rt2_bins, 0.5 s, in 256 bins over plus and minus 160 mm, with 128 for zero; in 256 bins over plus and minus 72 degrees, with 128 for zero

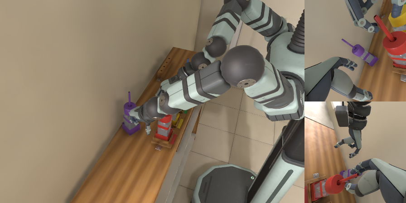R 440 191 220, 8 0 -100, 86 50 7, 24, tips 13 22 104, 20 58 105, 5 58 105, -8 34 56. L 502 304 171, 1 0 -100, -87 49 -1, 70, tips 13 2 105, 20 -81 106, 5 -81 106, -8 -34 55. Base. Camera 245 875 875, 26 -69 -68, -93 -37 2

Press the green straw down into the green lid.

0 127 119 155 128 129 129 178 128 128 128 128 128 128 128 128 128 128 128 128 128 128 128 128 128 128 34 128 128 128 128 128 128 128 128 128 128 128 128 128 128 128
